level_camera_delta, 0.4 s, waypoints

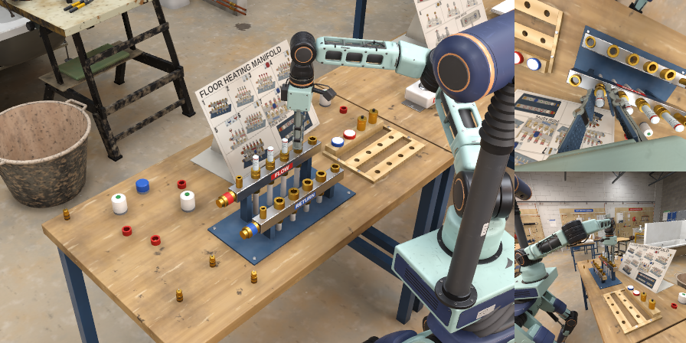R 114 1074 1504, -1 100 0, -17 0 -99, 25. Base. Camera 1253, 0 62 78, 100 0 0

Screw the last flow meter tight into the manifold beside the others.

R500503500499561500476
